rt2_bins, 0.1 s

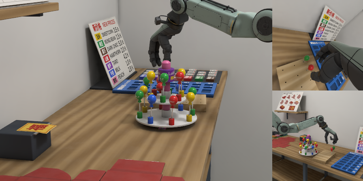R 724 -331 1010, -1 1 -100, 70 -72 -1, 47, tips 19 23 149, 31 89 150, 8 89 150, -13 48 80. Base. Camera 317 1330 1324, 28 -93 -24, -96 -29 -2

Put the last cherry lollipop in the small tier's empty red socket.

0 129 126 122 128 128 128 152 128 128 128 128 128 128 128 128 128 128 128 128 128 128 128
